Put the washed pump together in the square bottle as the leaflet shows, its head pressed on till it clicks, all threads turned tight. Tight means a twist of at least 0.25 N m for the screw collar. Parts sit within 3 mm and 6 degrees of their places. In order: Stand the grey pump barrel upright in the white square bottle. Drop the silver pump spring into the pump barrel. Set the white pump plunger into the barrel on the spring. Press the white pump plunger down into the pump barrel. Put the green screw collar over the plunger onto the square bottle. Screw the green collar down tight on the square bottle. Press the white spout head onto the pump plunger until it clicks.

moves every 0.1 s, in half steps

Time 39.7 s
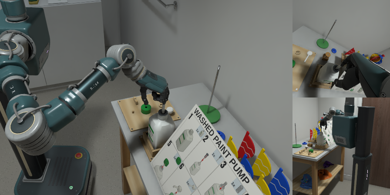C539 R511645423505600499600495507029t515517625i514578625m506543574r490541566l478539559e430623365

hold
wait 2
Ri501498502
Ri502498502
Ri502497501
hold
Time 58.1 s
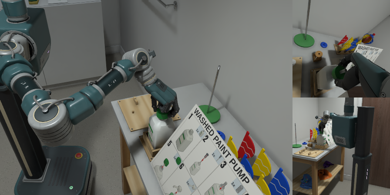C539 R520656423501600501588500453039t514518624i524571625m506571625r490543556l478542551e442620373

R496502499499614502500e572490568
R496502501499612502500e568466569
R496502501499612502500
R494502500499612502500t504530492
R494502500499612502500e539396577
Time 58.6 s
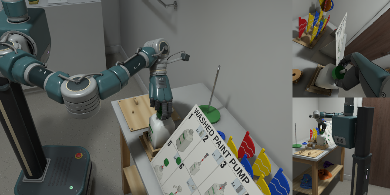C539 R520656422501600500506500400038t514518624i524571625m506571625r490543556l478542550e458609391

R494500500498614501500e531410579
R494500502500614500500e528444577
R496500501500604500500e524468568
R496500501500570500500e516484545
R497500503502534499500
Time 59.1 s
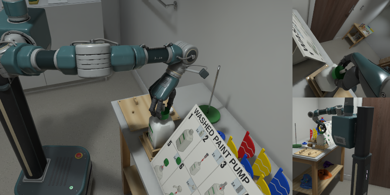C539 R519656422501600499425500434038t515517624i524571625m506571625r490543556l478542550e464594408

R496500501502512499500
R496500501500504500500
hold
R499500502
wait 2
Rt502521496i498490498m500490497
R497498503t501506499i499497499m500497499
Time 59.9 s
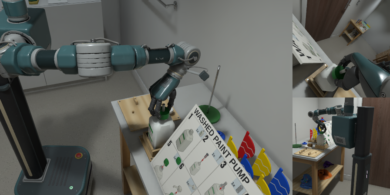C539 R519656422501600500422500438039t515517624i524571625m506571625r490543556l478542550e464594409

Rt500499500i500501500m500501500e503494510
R498498501500494500500t500499500i500501500m500501500e501484512
R499498502500458500500t500499500i500502500m500502500e492472502
R497500503500420500500t500499500i500503500m500502500
R496500501500400500500t500496500i500507500m500507500r500499502l500499501
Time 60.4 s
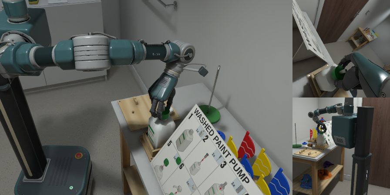C539 R519656423501600500443500418045t515514624i524574625m506574625r490543556l478542550e462589408

R498498501500396500500t500493500i500509500m500510500r500499504l500499503
R499498502500396500500t500495500m500507500l501498506
R499500504498396501500t500499500r500499506l501499504
R499500504498398501500t500502500
R499500502500398500500r500499505l500500502
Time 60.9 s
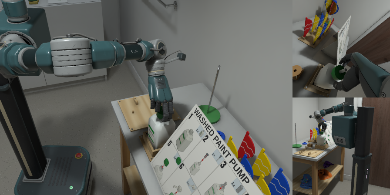C539 R519657423500600499534499406058t515509624i524583625m506583626r490541563l479540556e452584393

R497500503502396499500r500500502
R497500503500396500500r500500502l500500502e439538417
R499500502500396500500
R501502502500398500500l500500501
R498500501500404500500
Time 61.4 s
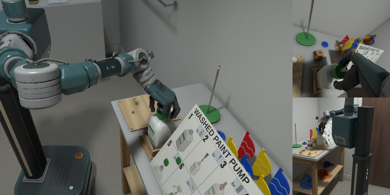C539 R519657423500600499597500474057t515511624i524583625m506583626r490540566l478540558e436592373

R498500501502410499500e457524464
R500500500502416501500l501499501
R500498500502422501500
R501498502502424499500
R501500502502420499500e509556494
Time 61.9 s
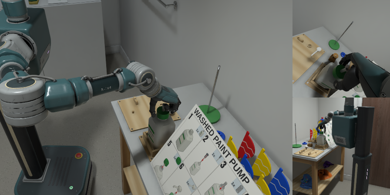C539 R519657423500600500588500548057t515511624i524583625m506583626r490540566l479539559e430598367

R498500501500418500500e521570501
R498500501500412500500e535568514
R499498502499404498500
R499498502500396500500
R499498502500394500500
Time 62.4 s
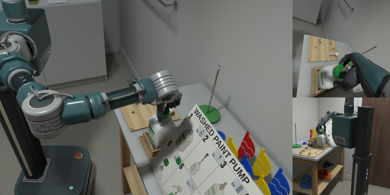C539 R519657423500600500523500597057t515511624i524583625m506583626r490540566l479539559e441612373

R499498502500394500500
R497498503499396498500e579494583
R497498503500414500500
R497496503498454501500
hold
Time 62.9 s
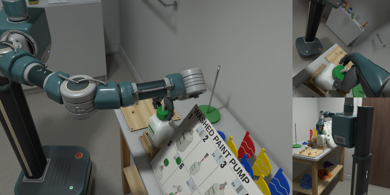C539 R519657423500600501449499586057t515511624i524583625m506583626r490540566l479539559e456612389

R498498499
hold
hold
hold
Rt500502500i500498500m500497500
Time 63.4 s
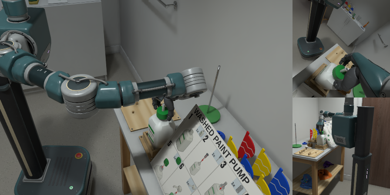C539 R519657423500600500448500586057t515511624i524583625m506582626r490540566l479539559e457612389

Rt500505500i500495500m500495500
Rm500495500
Rt500505500i500495500m500495500
Rt500504500i500495500m500495500
Rt500504500i500495500m500495500
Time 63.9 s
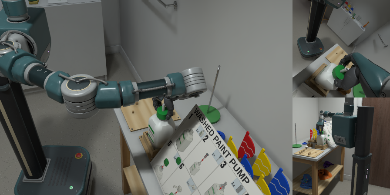C539 R519657423500600500448500586043t515517625i524575625m506575626r490540566l479539559e457612389

Rt500504500i500495500m500499500
Ri500498499m500498499
Rt501515497i499494498m500492497r500500498l500500498
Rt502526494i499488498m500487496r500500497
R496498501499504498500t502529492i498486497m500486495r500500497l501500497
R497500503499540498500t502529492i498485497m500484495r500500497e474500465
R496500501500584500500r500500497l501501498
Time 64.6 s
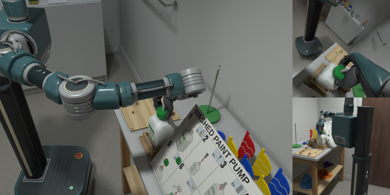C539 R520657423501600500458500591039t515519624i524573625m506574625r490540563l479539556e454612386

R496500499500608500500r500500497l500500498e425498418
R498500501500614500500r500500497l500500498
R499502502500608500500
R499502502499600498500r500501497l500501498e434482453
R498502501499594498500e448468468
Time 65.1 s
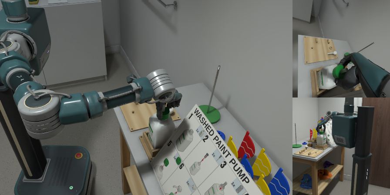C539 R519657423500600499550501586039t515519624i524573625m506574625r491540559l479540553e435609369

R496502501499588498500
R496502501500582500500r499501499l500501499
R499502502500582500500
R499502502500582500500e503478505
R497502503500582500500r500501499l500501499e514472513
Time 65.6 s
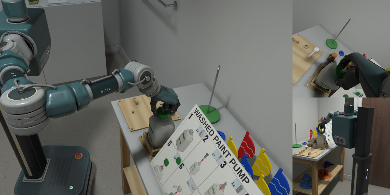C539 R519657423500600500596500527039t515519624i524573625m506574625r490542557l478541552e430603366

R496502501500590500500
R498502501498598501500
R499504502498606501500e563476552
R499504502498612501500
R498502501498614501500e575482575
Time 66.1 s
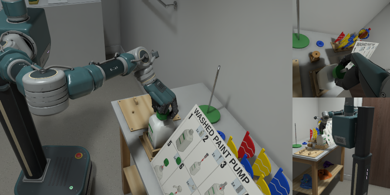C539 R520657423501600500581499442039t515519624i524573625m507574625r490542556l478542551e443596377

R496504501499614502500
R496504501501614502500
R497504503501614502500e559494582
R495504503499616502500t504529492m499485496r500501500e552480590
R495504503499616502500e544480588
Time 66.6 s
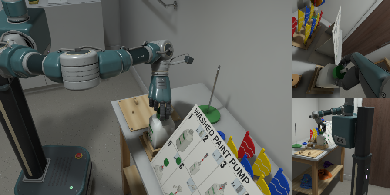C539 R520658423501600500491500400039t515519624i524573625m506573625r490543556l478542551e459593397

R497504503501614502500e537494577
R497504503501612502500e532510566
R497502503501582502500
R497502503501538502500
hold
